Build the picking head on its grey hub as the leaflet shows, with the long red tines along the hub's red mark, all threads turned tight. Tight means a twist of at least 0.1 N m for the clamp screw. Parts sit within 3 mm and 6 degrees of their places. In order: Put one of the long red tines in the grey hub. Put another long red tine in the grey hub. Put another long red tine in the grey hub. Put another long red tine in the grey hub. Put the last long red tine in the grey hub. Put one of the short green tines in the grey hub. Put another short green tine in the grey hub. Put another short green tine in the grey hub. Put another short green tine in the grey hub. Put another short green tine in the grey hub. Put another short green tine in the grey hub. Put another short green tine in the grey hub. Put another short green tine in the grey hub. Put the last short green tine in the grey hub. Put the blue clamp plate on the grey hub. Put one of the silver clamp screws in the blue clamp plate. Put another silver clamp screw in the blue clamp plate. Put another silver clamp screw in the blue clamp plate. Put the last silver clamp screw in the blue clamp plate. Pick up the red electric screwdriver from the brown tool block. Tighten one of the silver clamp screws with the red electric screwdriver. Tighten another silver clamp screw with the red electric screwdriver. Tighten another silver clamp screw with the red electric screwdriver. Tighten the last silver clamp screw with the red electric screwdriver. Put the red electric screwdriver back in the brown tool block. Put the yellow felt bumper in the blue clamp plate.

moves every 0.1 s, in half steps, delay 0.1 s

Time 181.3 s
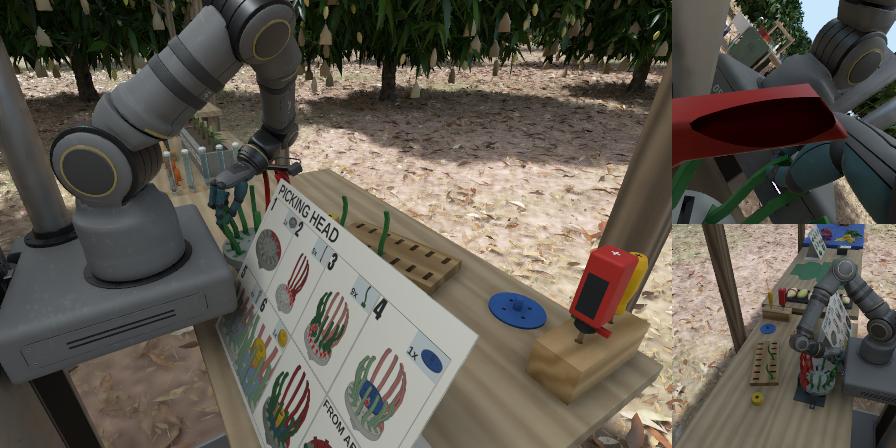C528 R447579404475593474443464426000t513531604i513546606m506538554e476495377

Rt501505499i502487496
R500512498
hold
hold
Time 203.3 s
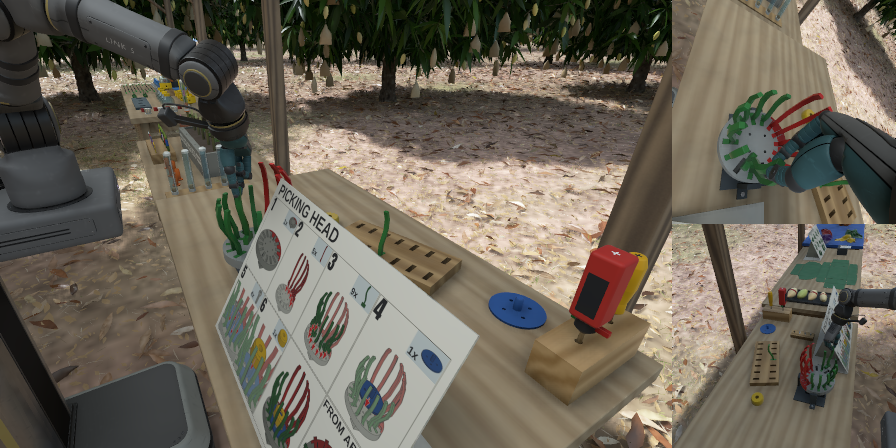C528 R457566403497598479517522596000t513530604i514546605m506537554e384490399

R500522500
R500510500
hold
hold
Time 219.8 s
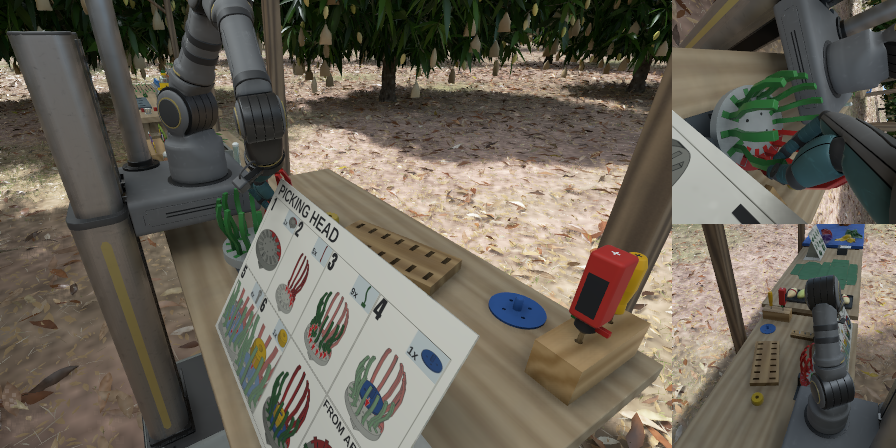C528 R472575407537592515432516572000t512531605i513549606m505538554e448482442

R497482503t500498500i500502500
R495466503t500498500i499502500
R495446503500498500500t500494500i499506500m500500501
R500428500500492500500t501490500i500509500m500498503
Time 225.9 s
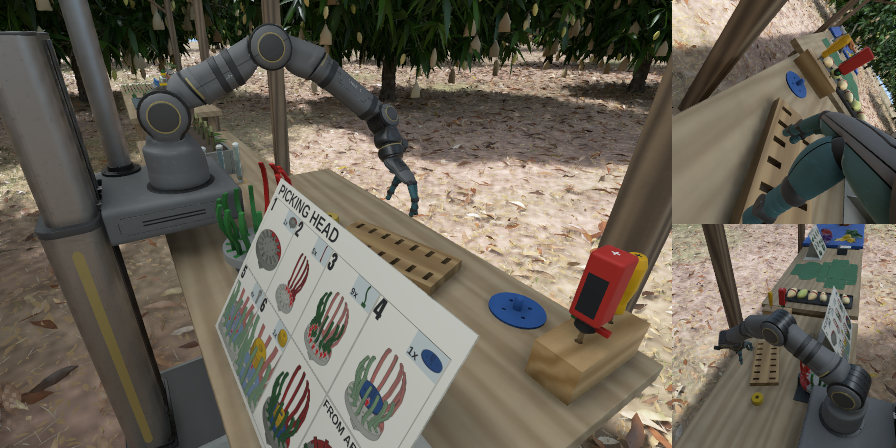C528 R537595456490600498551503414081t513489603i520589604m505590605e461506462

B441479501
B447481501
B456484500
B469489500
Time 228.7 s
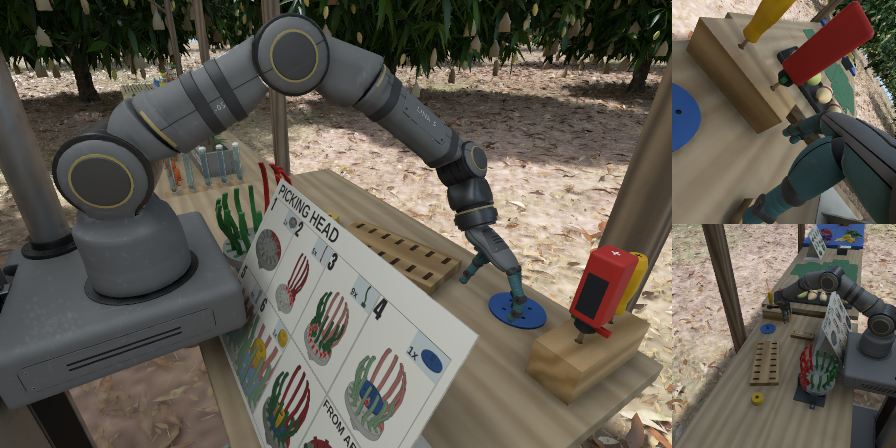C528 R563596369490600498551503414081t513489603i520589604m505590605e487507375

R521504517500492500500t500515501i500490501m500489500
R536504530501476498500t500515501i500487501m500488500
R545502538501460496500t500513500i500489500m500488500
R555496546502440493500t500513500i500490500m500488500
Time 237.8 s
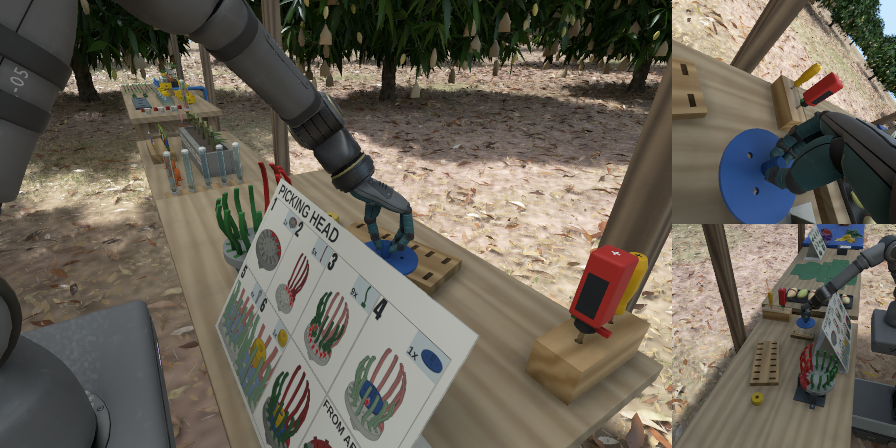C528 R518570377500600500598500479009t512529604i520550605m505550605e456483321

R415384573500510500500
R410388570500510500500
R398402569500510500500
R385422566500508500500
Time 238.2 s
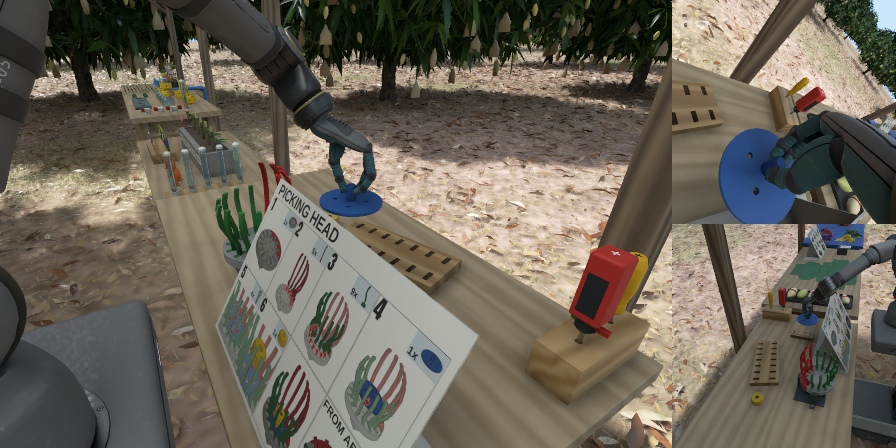C528 R503550389500600500596500473009t512529604i520550605m505550605e451482323

R373452569500508500500
R368480574500508500500
R368502583
R372514590
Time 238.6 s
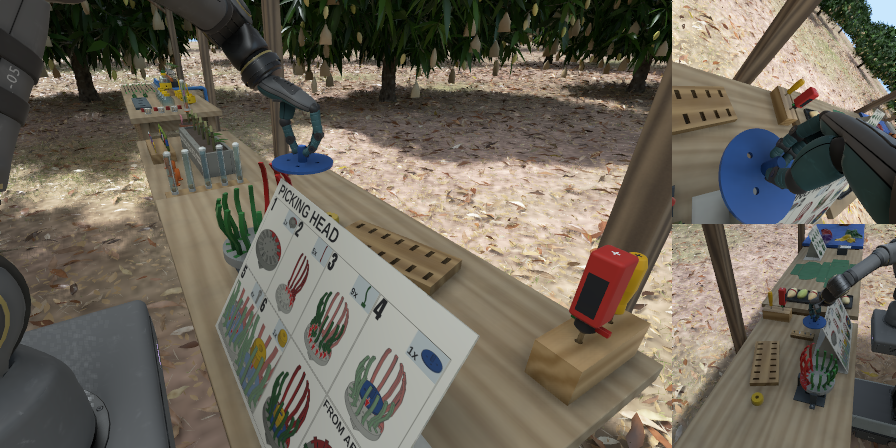C528 R481542402501600500595499469009t512529604i520550605m505550605e446487332

R382524589
R397534584500500502500
R430544559
R461552534
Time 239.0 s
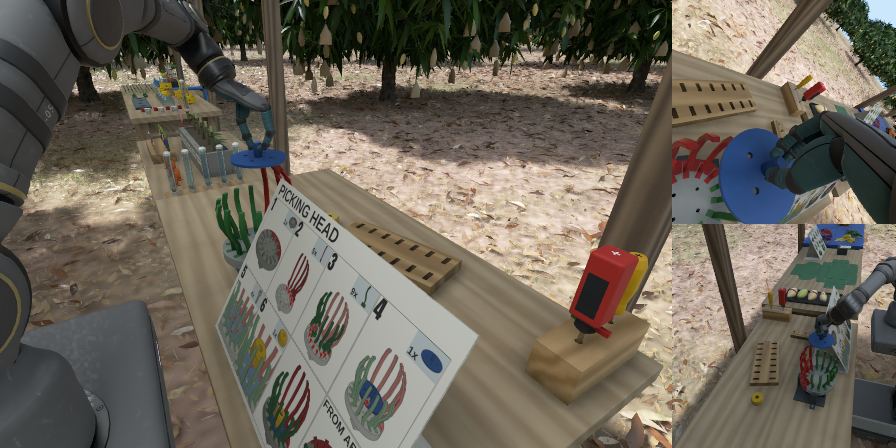C528 R461547417500600500595500468009t512529604i520550605m505550605e439501346

R489564513
R499576504
R504584501
R506584500
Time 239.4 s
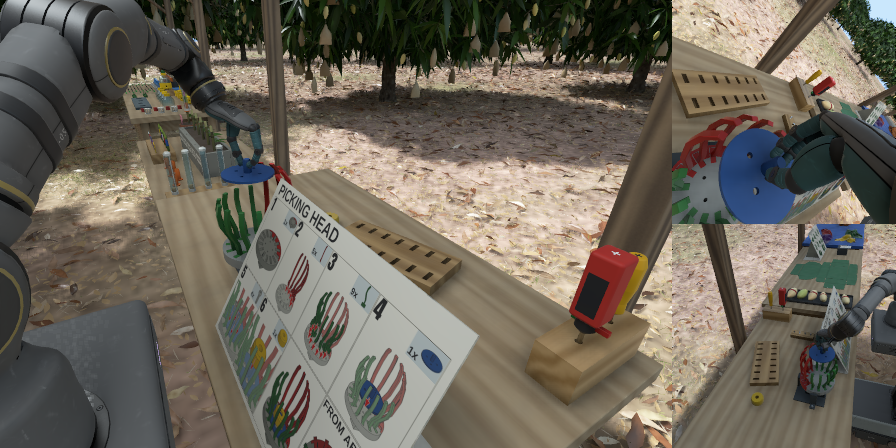C528 R458558420500600500595500468009t512529604i520550605m505550605e438505348

R506584500
R504584501t501510497i499495498m500494497
R504584501e508532516
R504582499
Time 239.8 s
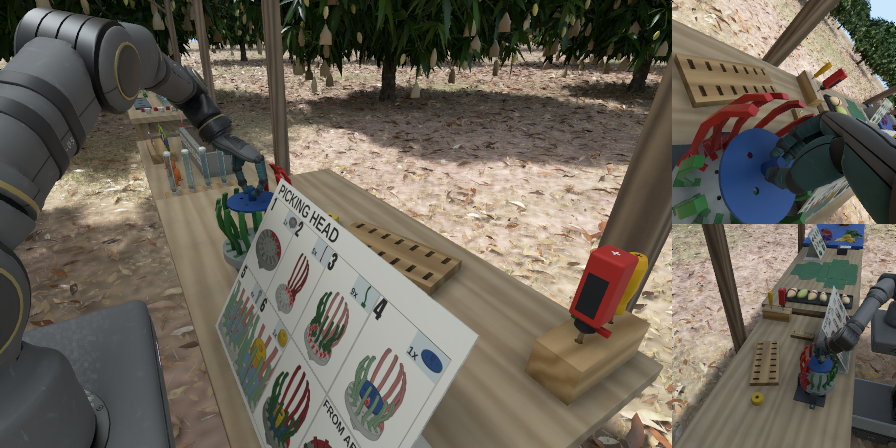C528 R458573421500600500595500468009t512528604i520550605m505550605e439509351

R506574499
R504558499
R504534499
hold
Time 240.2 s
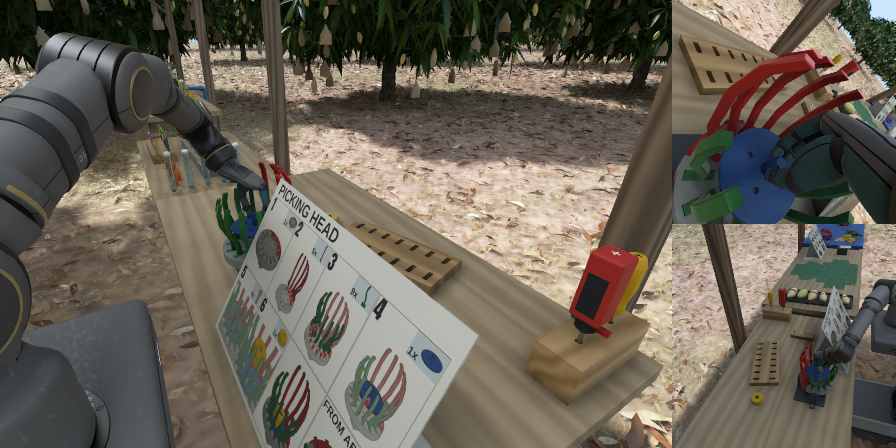C528 R459586421500600500595500468009t513528604i520550605m505550605e440514353

R502502500
hold
hold
R502504500498496500500
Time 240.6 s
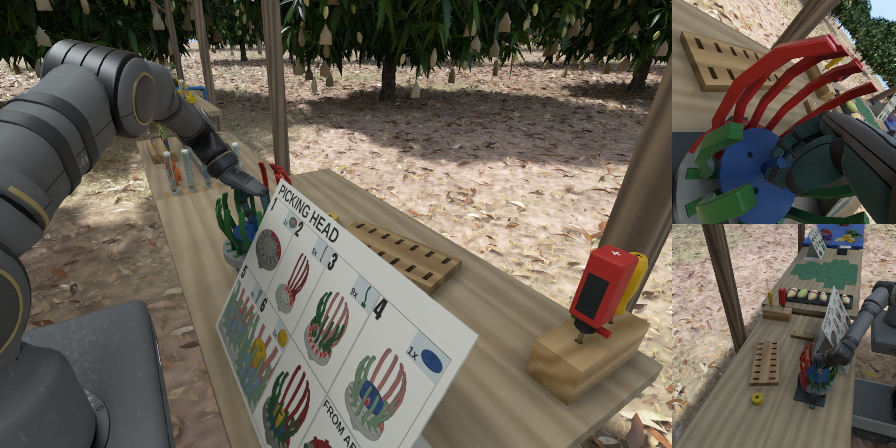C528 R459587421500600500595500468009t513528604i520550605m505550605e440514353

R504510499496494501500
R504518499
R504524499
R501526498
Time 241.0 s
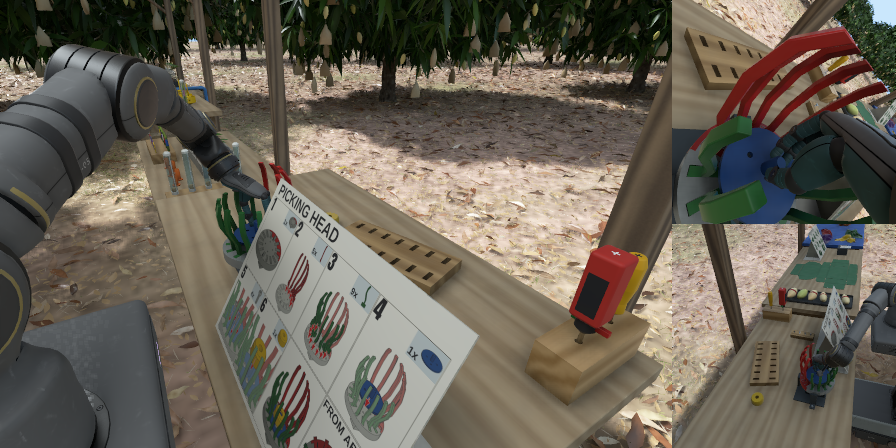C528 R459590421500600498596500471009t513528604i520550605m505550605e440516353

R501522498
R501518498
R502512500
hold
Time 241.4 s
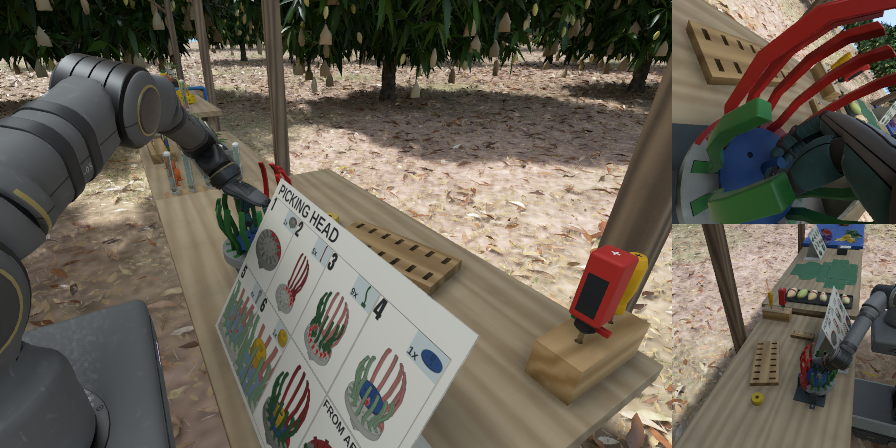C528 R459593421500600498596500471009t513528604i520550605m505550605e440518354

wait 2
R501500498t501508498i500496499m500496498
R501502498t500503500i500499500m500499500
Rt500499500i500501500m500501500
R501498498t500499500i499501500m500501500
R501484498t500498500i500502500m500502500
R501462498t500498500i500503500m500503500
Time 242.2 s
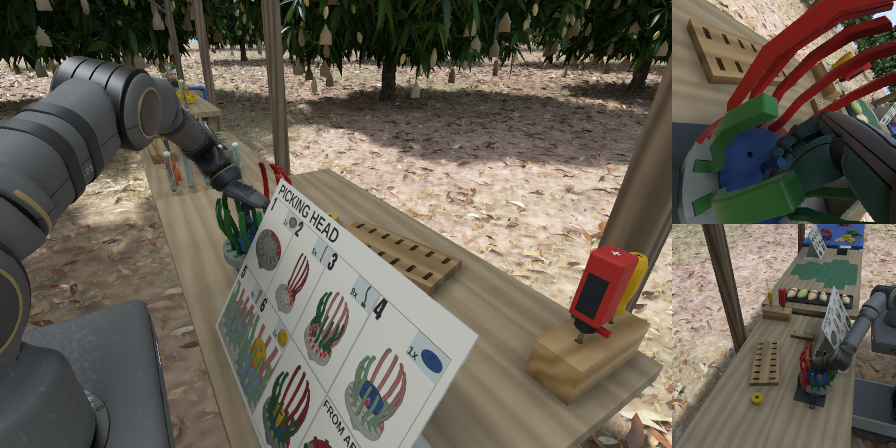C528 R459594421500600498596500471012t513526605i520551605m505551605e440517354

R502434500t500494500i500506500m500506500
R502414500m500506500
R502400500i500504500
R501394498
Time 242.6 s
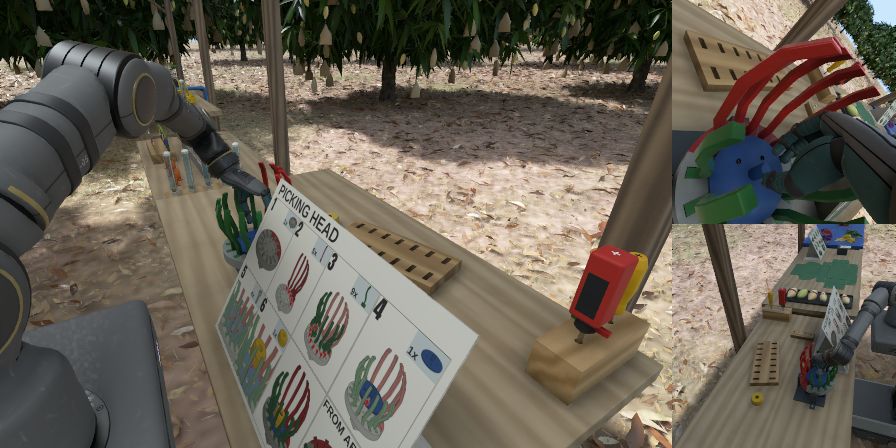C528 R459583421500600499596500471023t512521605i520557605m505557605e439511352

R506384492
R517376485
R538386470500502500500
R558410452500508500500
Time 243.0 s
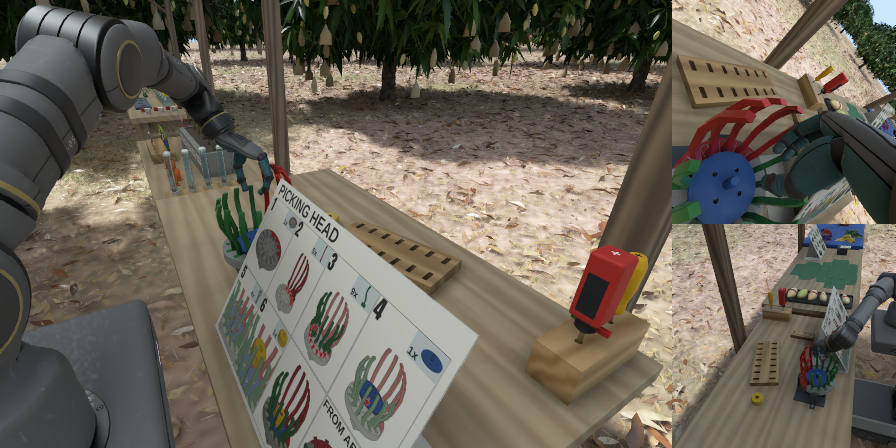C528 R461563420500600499596500471025t512520605i520558605m505559605e440503347

R581448430498524500500e539448457
R597480412496542501500
R609512400496560501500
R612534396497572503500
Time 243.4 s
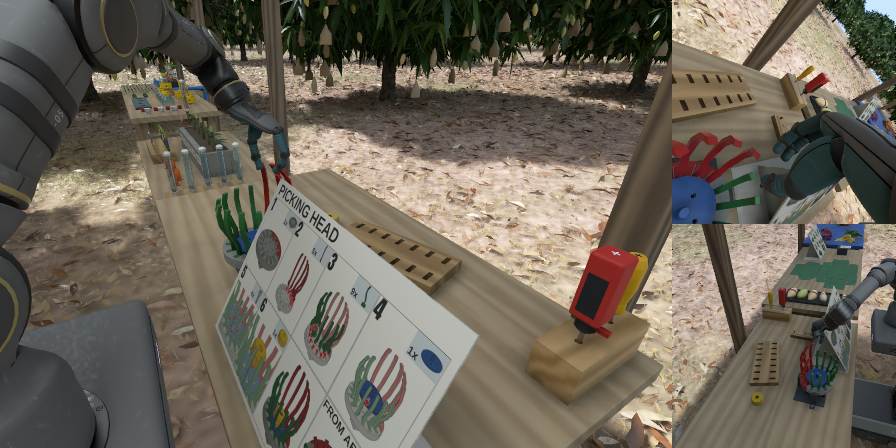C528 R475554408499600498590500456025t512520605i520558605m505559605e447495340

R612550396497578503500
R610558396497580503500
R609564398497578503500
R605572399497578505500
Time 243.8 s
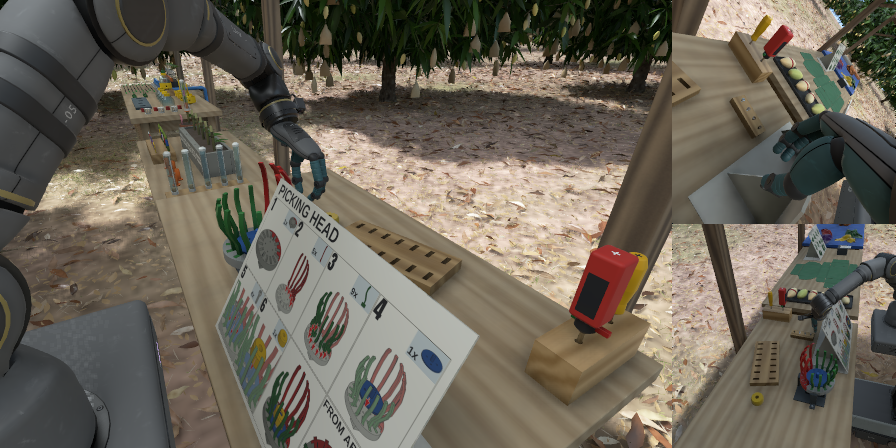C528 R493562390496600497561500421025t512520605i520558605m505559605e456496338

R601578402497578505500
R597586403497576505500
R593594409499564502500
R585602413500548502500e571554486
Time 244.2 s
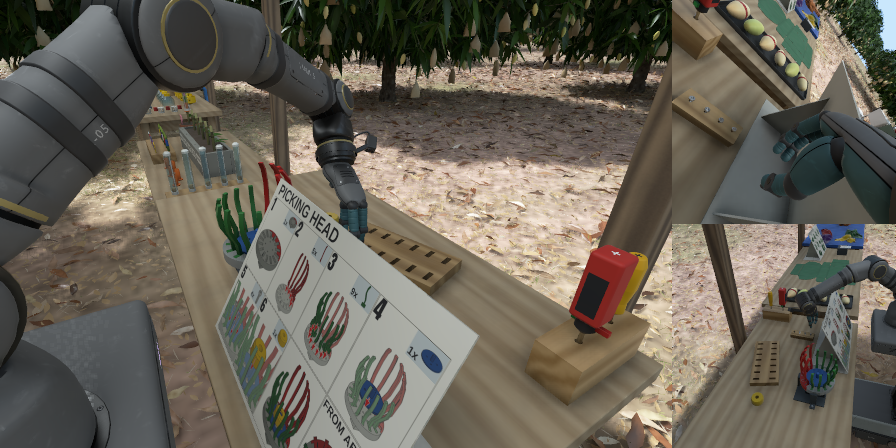C528 R511576374492600498519500402025t512520605i520558605m505559605e468504338

R573608422500528502500
R558610434
R541600450
R525586469
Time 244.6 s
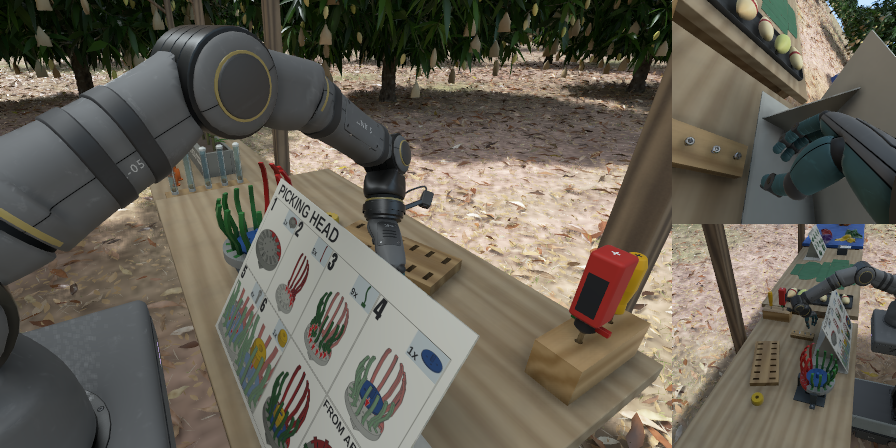C528 R523595361491600500502500400025t512520605i520558605m505559605e477513336

R513566484
R504550493
R501528498
hold
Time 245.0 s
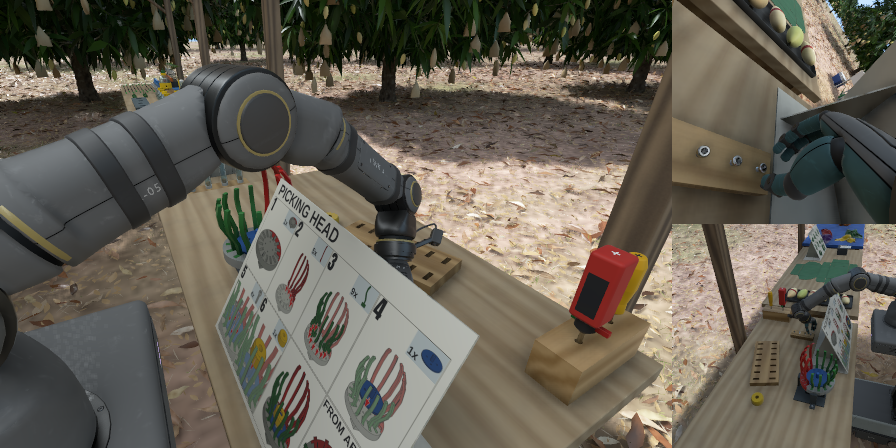C528 R525607358491600500502500400025t512520605i520558605m505559605e479519337

hold
hold
R500508498
R499516496500500498500
R499518496
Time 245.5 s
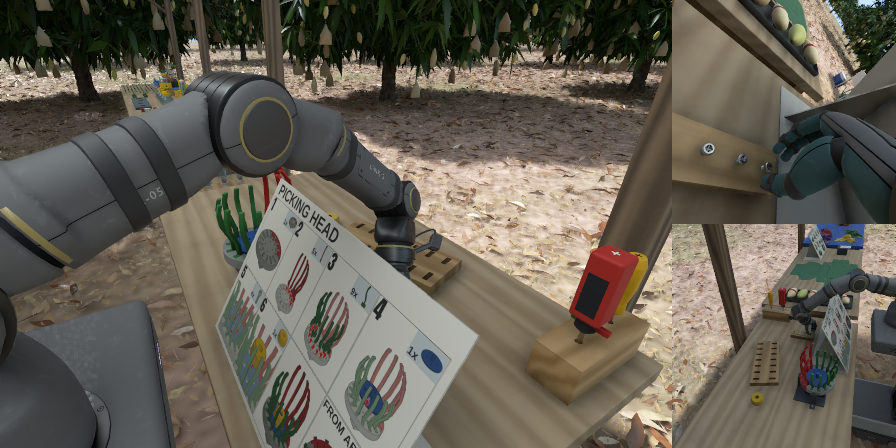C528 R525608358491600500502500400025t512520605i520558605m505559605e479520337

R500512498
hold
R501502498
hold
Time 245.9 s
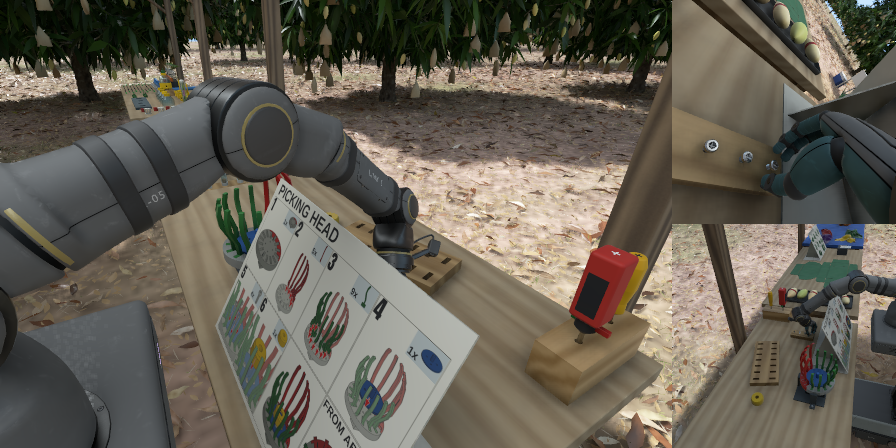C528 R525610358492600499502500400025t512520605i520558605m505559605e479521337

hold
Rt500508500i500496500m500495500
R500502500
Ri500495500m500495500
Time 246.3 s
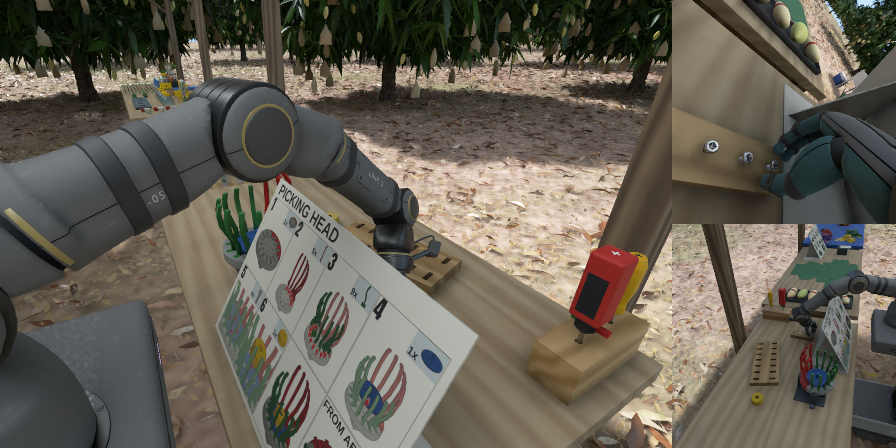C528 R525611358492600499502500400020t512524605i520556605m505556605e480521337

Rt500506499i500495500m500495500
Rt500506500i500495500m500495500
Rt500505500i500495500m500495500
Rt500505500i500495500m500495500
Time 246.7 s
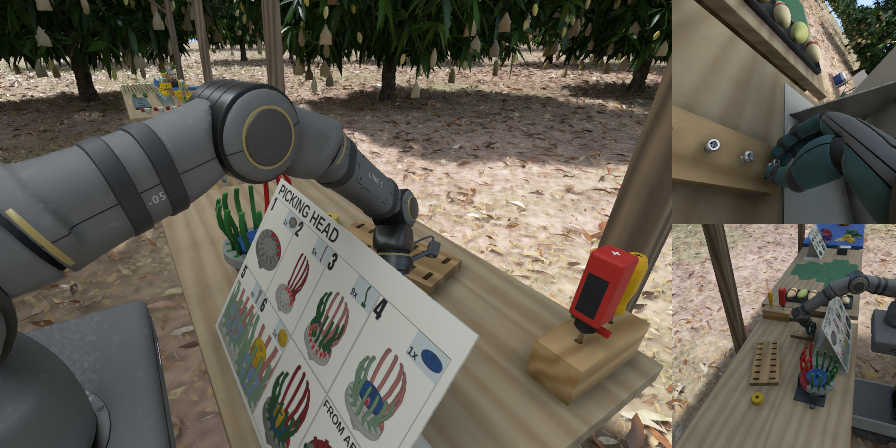C528 R525611358492600499502500400007t513531605i520550605m505550605e480521337

R501496498t500502499i500499500m500499500
R501488498
R500476498m500500499
R498462500
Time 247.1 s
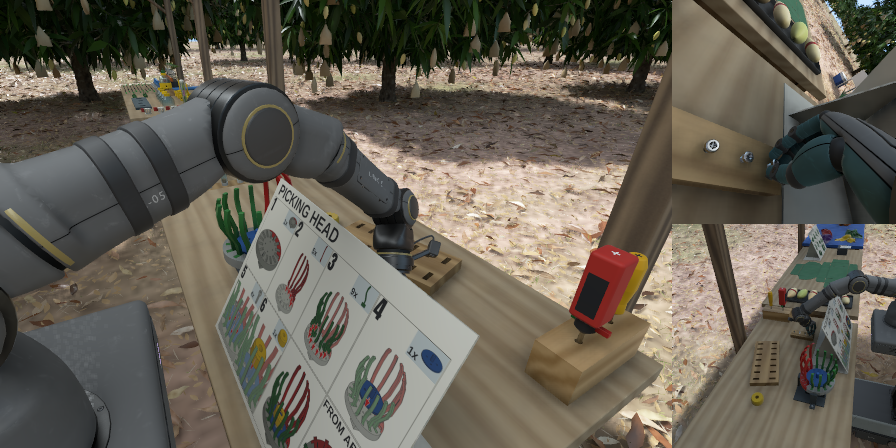C528 R525610358492600499502500400006t512531605i520550606m506549606e479520337

R497450503
R489432507
R483414513
R470388520
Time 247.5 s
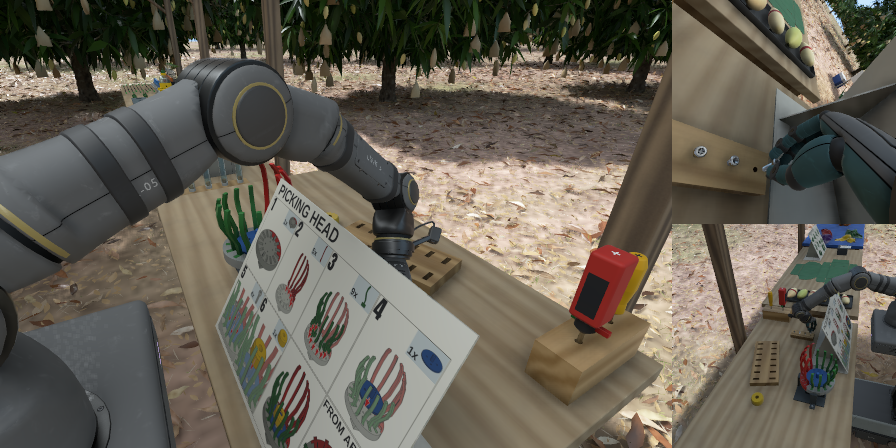C528 R524601359492600500502500400005t512531605i520550606m506549605e477513336

R461370526e467430482
R453360533500494500500
R449360535500484500500
R442364539500470502500
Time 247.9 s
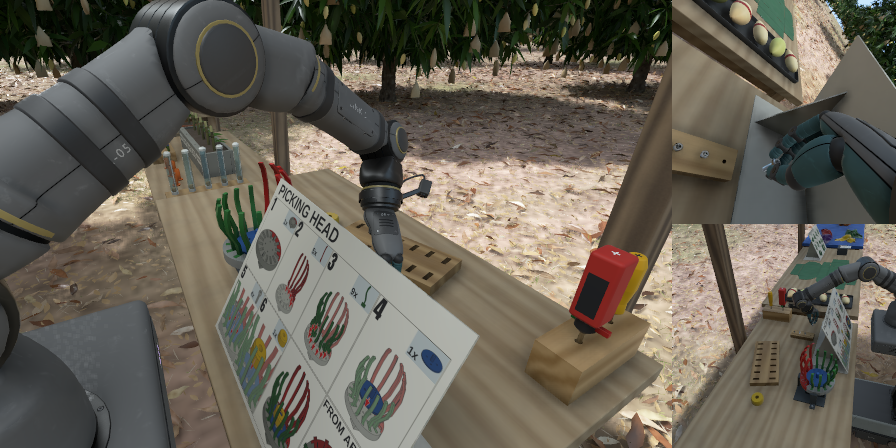C528 R517579363492600500504500400005t512531605i520550606m506549605e470500333

R435368543500458502500
R426376550499446502500
R417384554498440500500
R404402561498436500500
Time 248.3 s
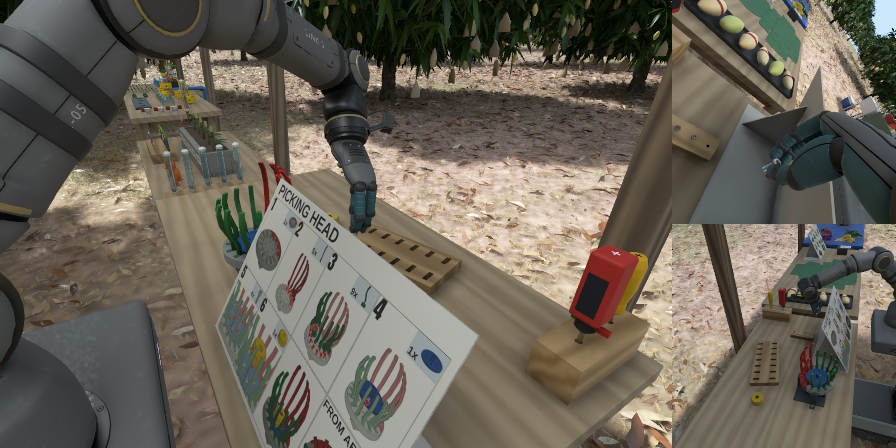C528 R506556371492600498529500404005t512531605i520550606m506549605e460490330

R391422567500436500500
R381452575500434500500
R376478581500434500500
R377510585500434502500
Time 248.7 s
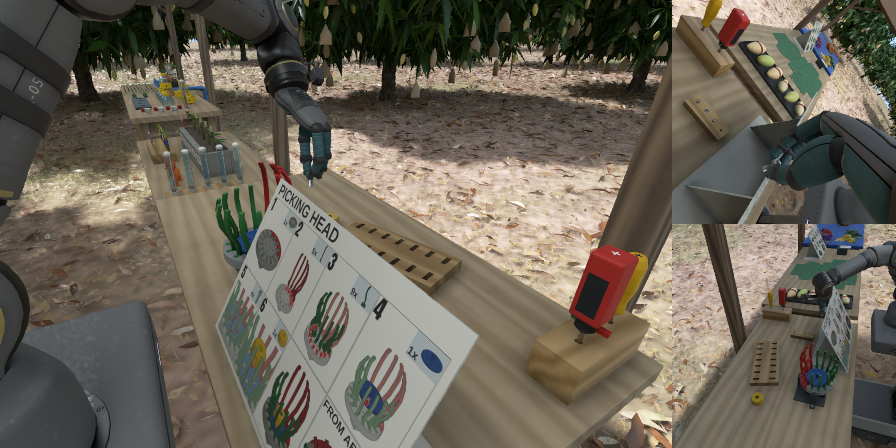C528 R487544383494600495564500423005t512531605i520550606m506549605e450486329

R384534587500436502500
R394558588500436502500
R407576591500436500500
R429590594500434500500e483548554
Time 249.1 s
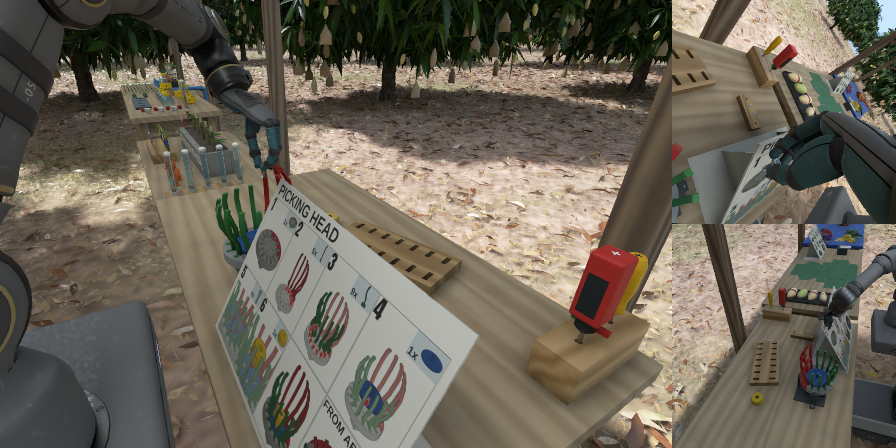C528 R467550398496600492588500453005t512531605i520550606m506549605e443490336

R450602597500436500500
R477608599500442502500
R495612596502450501500
R510606582502464501500
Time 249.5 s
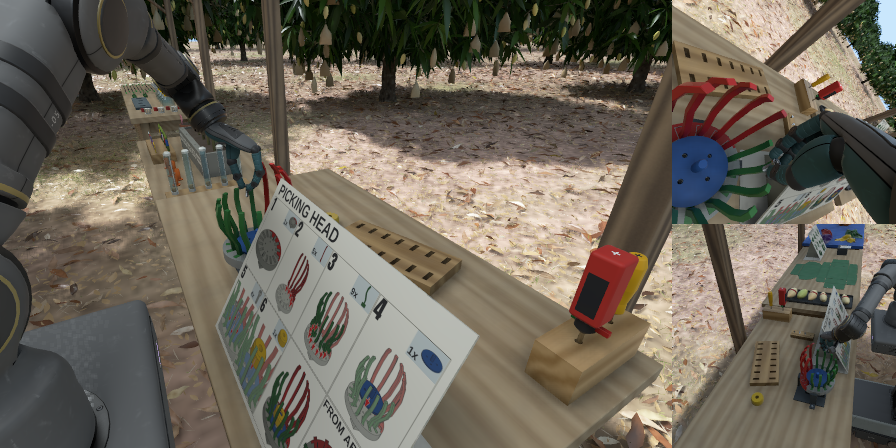C528 R458567415499600490599500488005t512531605i520550606m506549605e441502346

R519594565502478500500
R521580542502488500500
R517566527
R511554512
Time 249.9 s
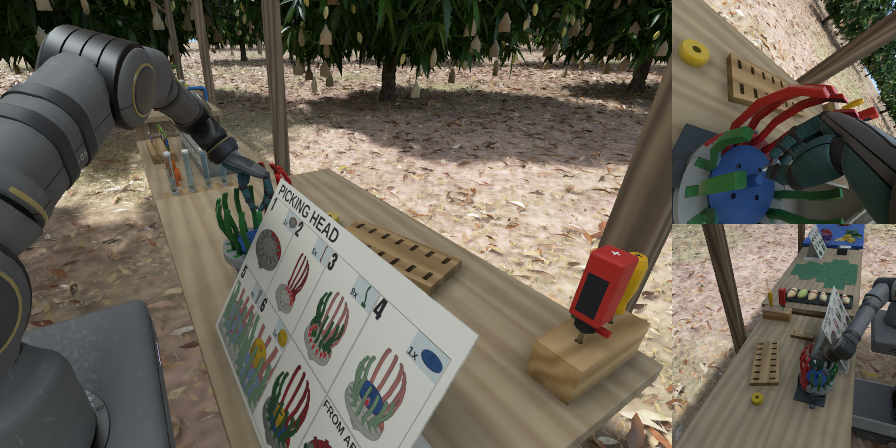C528 R460583426501600490600500502005t512531605i520550606m506549605e441514353

R507542502
R504526499
hold
R502502500
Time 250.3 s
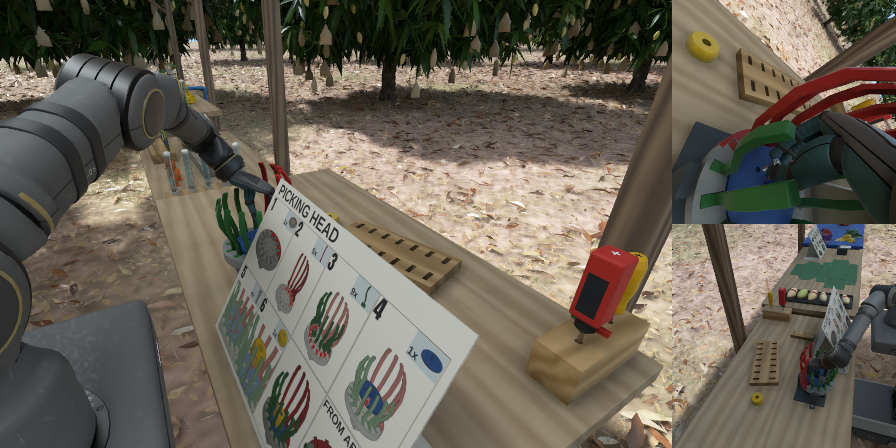C528 R461591427501600491600500502005t512531605i520550606m506549605e441518354

hold
hold
R501504498
R504508499
R504510499
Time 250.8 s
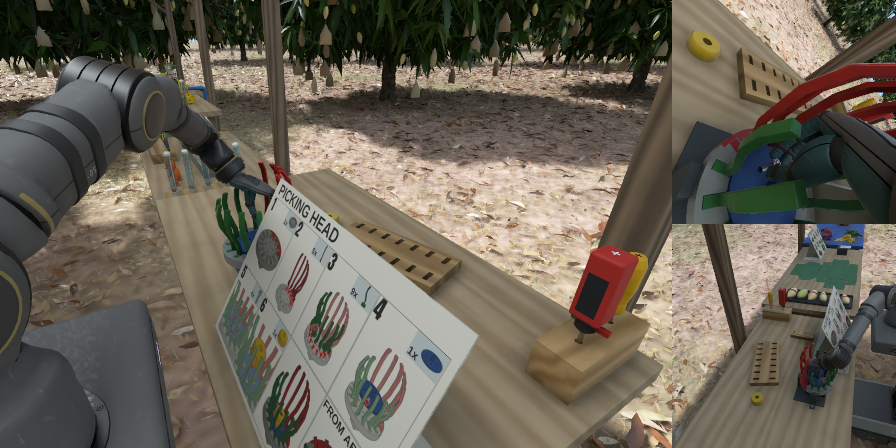C528 R461591427501600491600500502005t512531605i520550606m506549605e441518354

R502510500
R501508498
R501506498
R502504500
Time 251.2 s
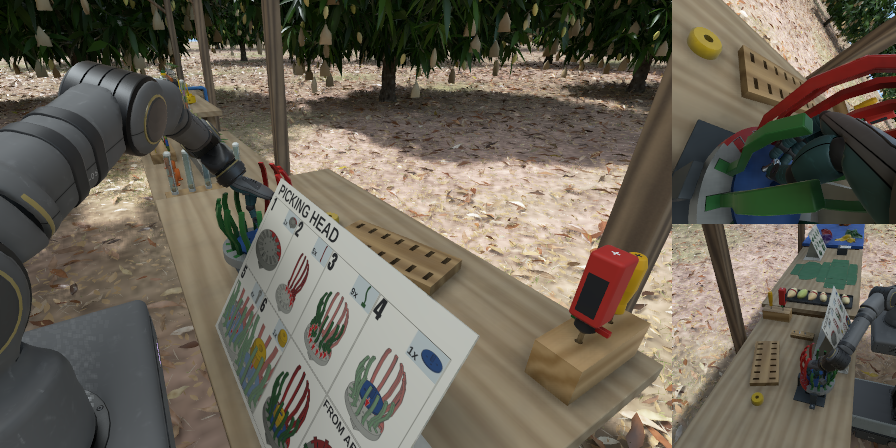C528 R461593427501600491600500502005t512531605i520550606m506549605e441519354

hold
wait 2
R500500498
R500502498
R500504498
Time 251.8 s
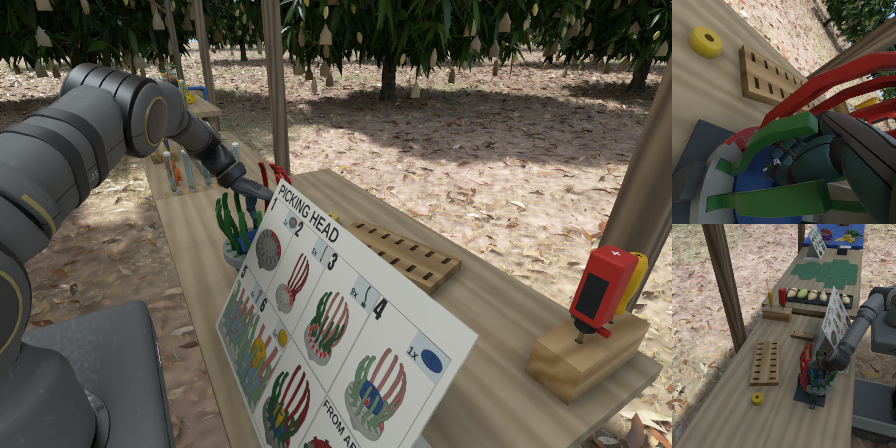C528 R461594427501600491600500502005t512531605i520550606m506549605e441520354

R500506498
hold
R501502498
hold
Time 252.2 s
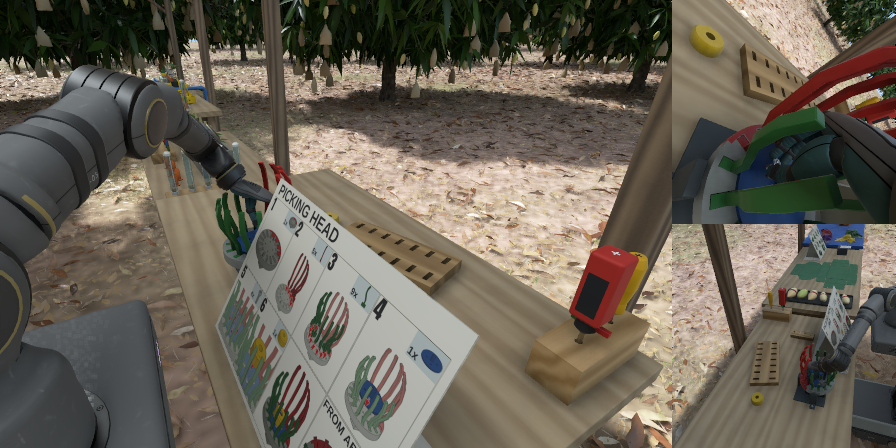C528 R461595427501600491600500502005t512531605i520550606m506549605e441520355

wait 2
R501500498
R501502498t500501500
Rt500499500i500501500m500501500
R502498500t500498500i500502500m500502500
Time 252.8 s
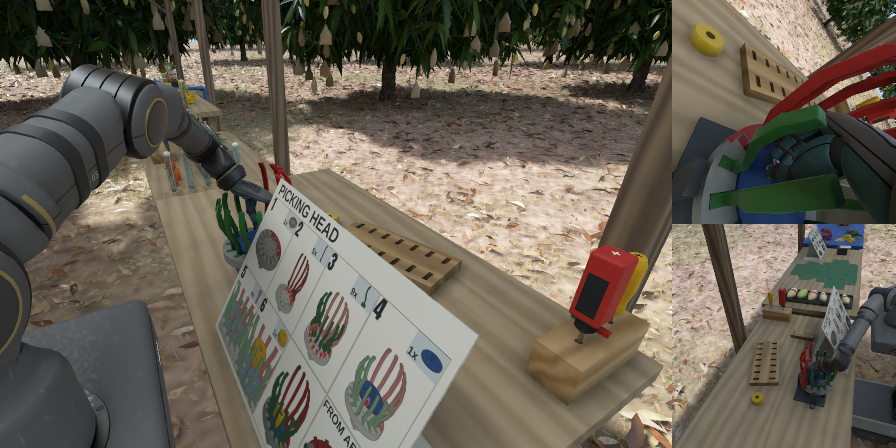C528 R461595427501600491600500502006t512531605i520550606m506550605e441520355

R500484500t500498500i500503500m500503500
R500464500t500497500i500503500m500503500
R500436498t500492500i500506500m500507500
R501416496t500491500i500506500m500507500
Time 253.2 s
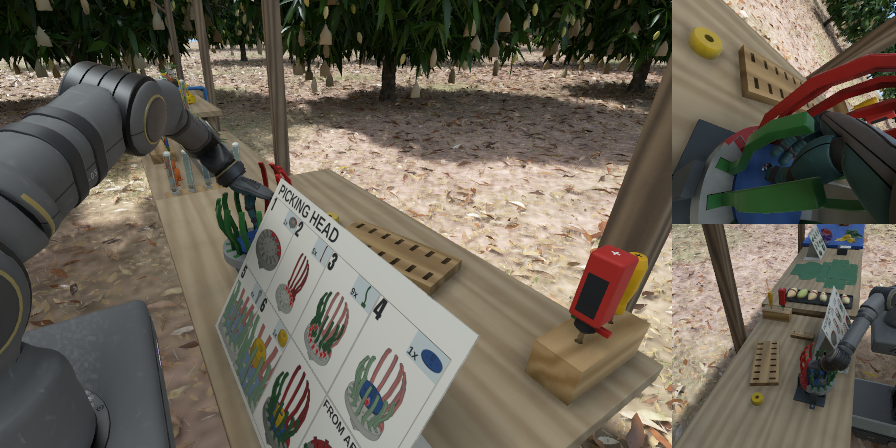C528 R461590427501600491600500502014t512527605i520554606m506554605e441518354

R496406484500504500500m500505500
R488404470500508500500
R480394445500522500500e503426462
R479384425500536500500
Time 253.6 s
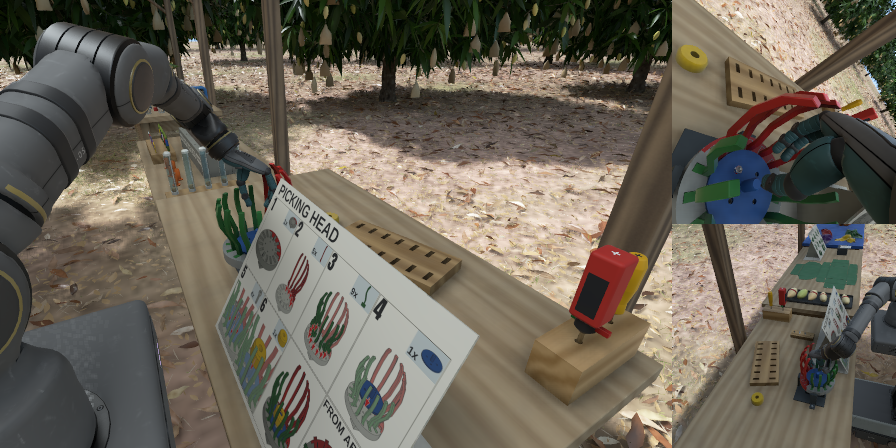C528 R459574423500600492600500498025t512521605i520558606m506559605e440507349

R493380407500552500500
R513384398498562500500
R548400397499566502500
R580418399499568502500
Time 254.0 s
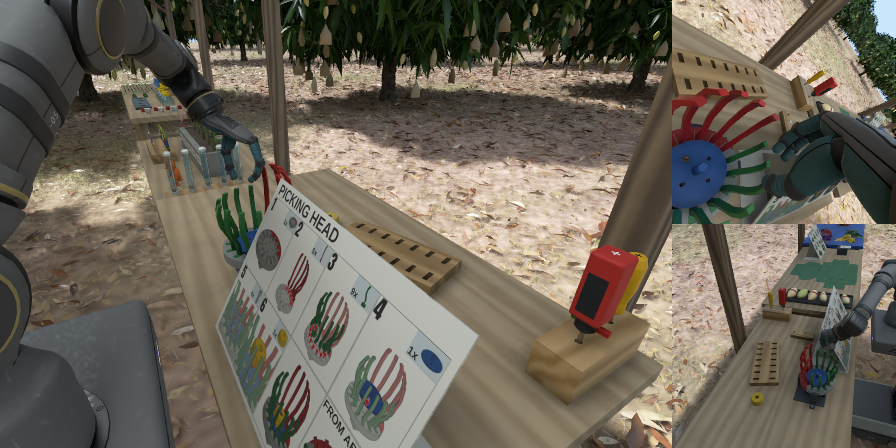C528 R460554407497600493594500466026t512520605i520558606m506559605e442494340

R611446408498570500500
R629472416498570500500
R642502423498570500500
R643524429498568500500
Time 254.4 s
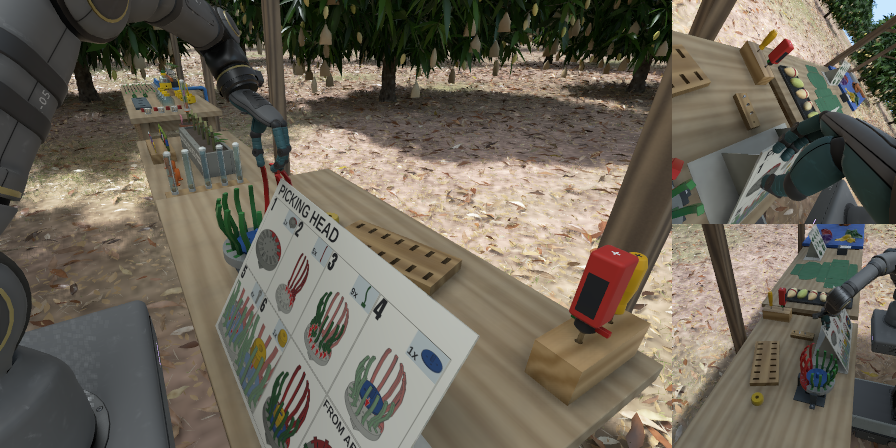C528 R480548393494600494572500431026t512520605i520558606m506559605e449490335

R638548432498566500500
R630566434500560500500
R620584437500546498500
R610596437500532498500
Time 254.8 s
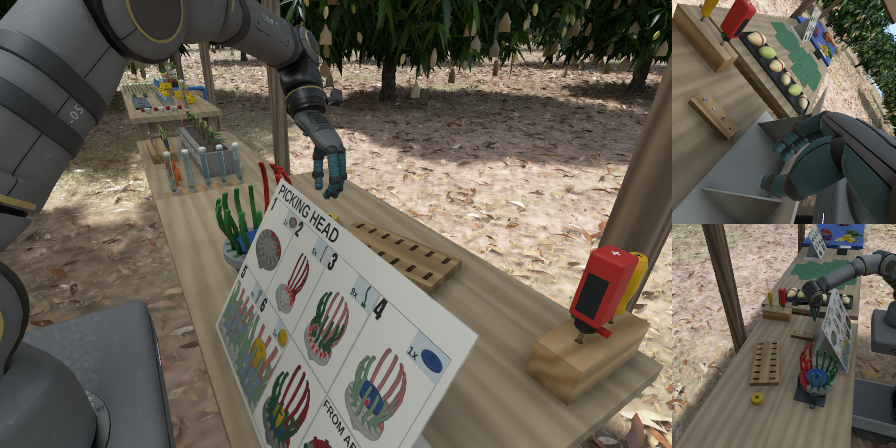C528 R502558381492600496543500410026t512520605i520558606m506559605e460496336

R602606439e557538498
R595614441
R586620441
R579624445
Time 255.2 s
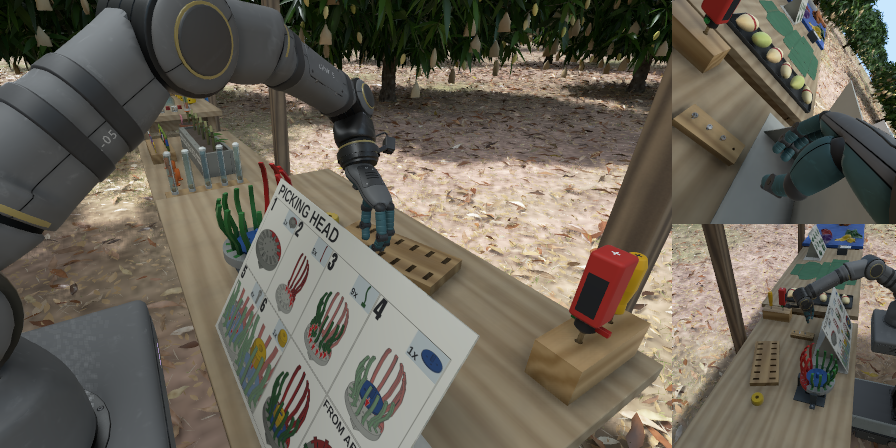C528 R519577371492600496536499407026t512520605i520558606m506559605e470503336

R570622449502500500500
R561616456
R547600464
R532582473
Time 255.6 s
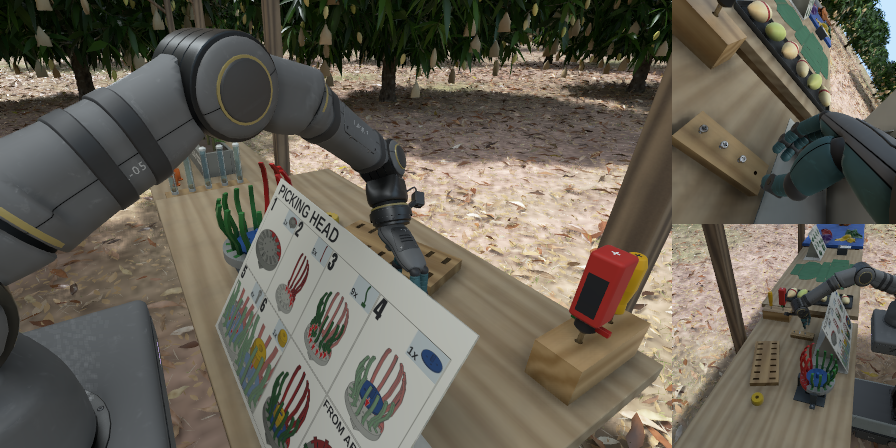C528 R530598363492600497536500407026t512520605i520558606m506559605e477513336

R517564485
R508548492
R503528497
hold
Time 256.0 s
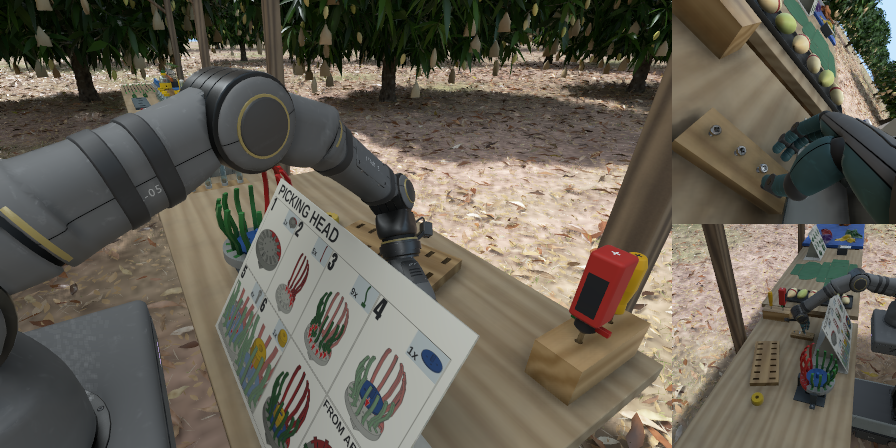C528 R532607362492600497536500407026t512520605i520558606m506559605e479519337

R500502500
hold
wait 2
R500508498
R500516498
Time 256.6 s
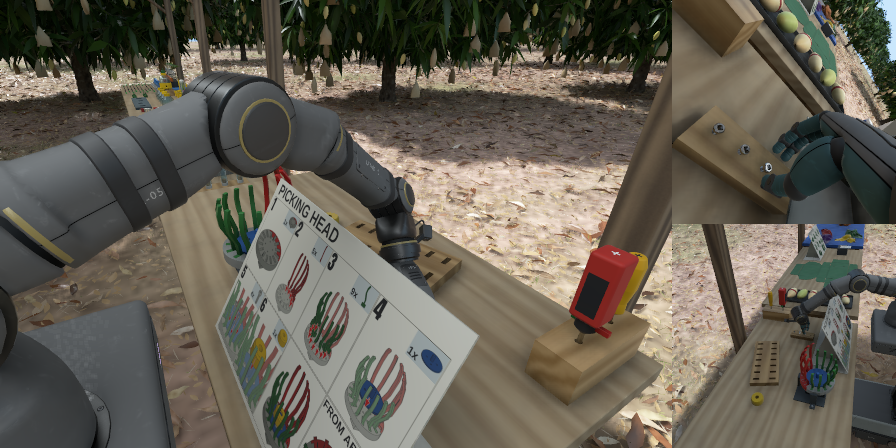C528 R532608362492600497536500407026t512520605i520558606m506559605e479520338

R500518500
R500512500
hold
hold
